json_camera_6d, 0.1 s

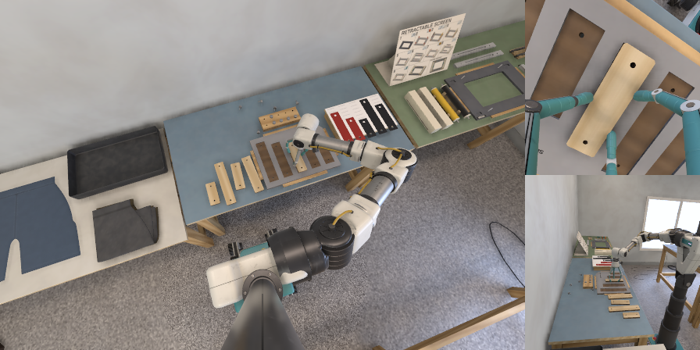R 176 -100 1226, -5 37 93, -94 29 -16, 69, tips 0 -38 200, 36 20 200, -37 20 200. Base. Camera 1137, 0 -36 -93
{"arm": {"position": [0.176, -0.100, 1.226], "rotation": [0.327, 0.883, -0.337, -0.944, 0.287, -0.163], "gripper": 0.069, "thumb": [0.000, -0.038, 0.200], "index": [0.036, 0.020, 0.200], "middle": [-0.037, 0.020, 0.200]}, "base": [0.000, 0.000, 0.000]}

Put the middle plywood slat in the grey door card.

{"arm": {"position": [0.176, -0.100, 1.227], "rotation": [0.327, 0.881, -0.343, -0.945, 0.302, -0.123], "gripper": 0.054, "thumb": [0.000, -0.029, 0.199], "index": [0.033, 0.013, 0.200], "middle": [-0.033, 0.012, 0.200]}, "base": [0.000, 0.000, 0.000]}
